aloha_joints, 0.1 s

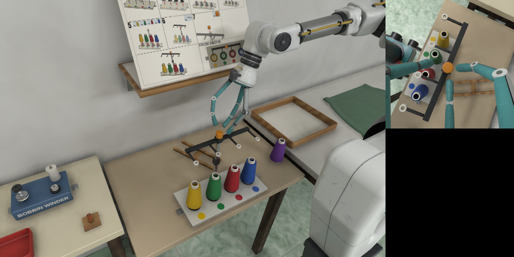R joints 115 43 -104 126 114 -59 83, 451 8 286, -7 41 -91, 99 -8 -12, 41, tips 0 -41 199, 17 10 200, -17 10 200. Torso joints 346. Camera -61 409 787, 68 -38 -63, -48 -88 2
[2.005, 0.746, -1.809, 2.204, 1.985, -1.031, 1.455, 0.23, 0.000, -0.041, 0.199, 0.017, 0.010, 0.200, -0.017, 0.010, 0.200, 0.346]

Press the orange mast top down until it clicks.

[1.950, 0.828, -1.771, 2.179, 2.102, -0.963, 1.458, 0.23, 0.000, -0.041, 0.199, 0.017, 0.009, 0.200, -0.018, 0.010, 0.200, 0.346]
